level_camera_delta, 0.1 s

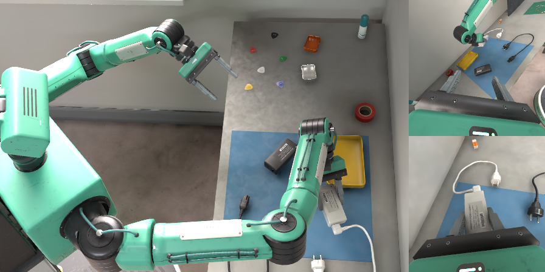R 204 1549 733, 17 73 -66, -96 -2 -27, 50. L -74 1380 1026, 70 50 -52, -71 52 -47, 76. Camera 1627, -8 85 53, 100 9 0

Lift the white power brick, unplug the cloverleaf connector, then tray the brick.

R494495507505517504490 L509514483510505488494
